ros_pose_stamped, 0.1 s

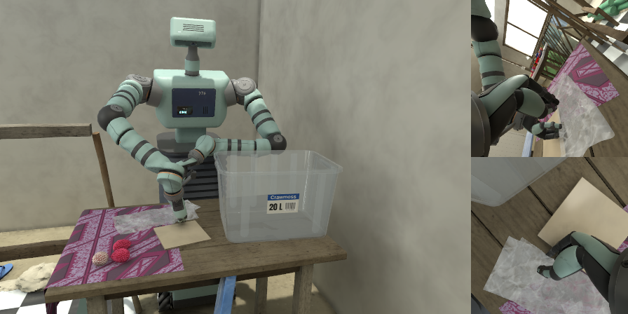R 464 -98 630, -82 5 -57, 57 15 -81, 9, tips 13 24 104, 13 55 105, 5 37 63. L 364 -99 706, 38 -21 -90, -26 91 -33, 0, tips 11 -37 102, 19 -42 105, 3 -41 105. Camera 1529 -192 1109, -93 26 -24, 26 97 2
right_pose: {position: {x: 0.4639, y: -0.0976, z: 0.6297}, orientation: {x: -0.587, y: -0.663, z: 0.285, w: 0.367}}
right_gripper: {position: 0.0092}
right_thumb: {thumb_x: 0.0129, thumb_y: 0.0240, thumb_z: 0.1043}
right_index: {index_x: 0.0128, index_y: 0.0548, index_z: 0.1054}
right_middle: {middle_x: 0.0050, middle_y: 0.0366, middle_z: 0.0627}
left_pose: {position: {x: 0.3645, y: -0.0987, z: 0.7063}, orientation: {x: -0.162, y: 0.961, z: -0.141, w: 0.174}}
left_gripper: {position: 0.0000}
left_thumb: {thumb_x: 0.0110, thumb_y: -0.0372, thumb_z: 0.1022}
left_index: {index_x: 0.0189, index_y: -0.0419, index_z: 0.1055}
left_middle: {middle_x: 0.0028, middle_y: -0.0412, middle_z: 0.1054}

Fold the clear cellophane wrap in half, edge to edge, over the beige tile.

right_gripper: {position: 0.0091}
right_thumb: {thumb_x: 0.0133, thumb_y: 0.0235, thumb_z: 0.1047}
right_index: {index_x: 0.0127, index_y: 0.0552, index_z: 0.1056}
right_middle: {middle_x: 0.0049, middle_y: 0.0359, middle_z: 0.0622}
left_pose: {position: {x: 0.3458, y: -0.1129, z: 0.6804}, orientation: {x: -0.100, y: 0.977, z: -0.113, w: 0.150}}
left_thumb: {thumb_x: 0.0110, thumb_y: -0.0379, thumb_z: 0.1018}
left_index: {index_x: 0.0180, index_y: -0.0403, index_z: 0.1044}
left_middle: {middle_x: 0.0027, middle_y: -0.0410, middle_z: 0.1050}
